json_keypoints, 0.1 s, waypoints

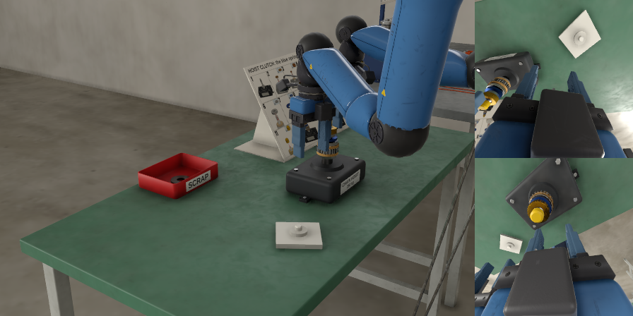R 522 -22 191, 0 0 -100, 0 -100 0, 46. L 437 154 181, 0 0 -100, -4 100 0, 62. Base. Camera -528 917 650, 80 -47 -37, -51 -86 -1
{"right": {"points": [522.0, -21.8, 311.2, 522.1, 11.3, 191.2, 522.3, -54.5, 191.1]}, "left": {"points": [436.8, 153.7, 300.7, 434.8, 194.7, 180.8, 438.2, 113.2, 180.6]}, "base": [0.0, 0.0, 0.000]}

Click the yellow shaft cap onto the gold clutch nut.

{"right": {"points": [478.5, -73.6, 308.5, 478.5, -33.6, 188.5, 478.5, -113.5, 188.5]}, "left": {"points": [435.7, 153.3, 301.4, 434.7, 193.6, 181.2, 437.7, 112.1, 181.5]}, "base": [0.1, 0.1, 0.000]}
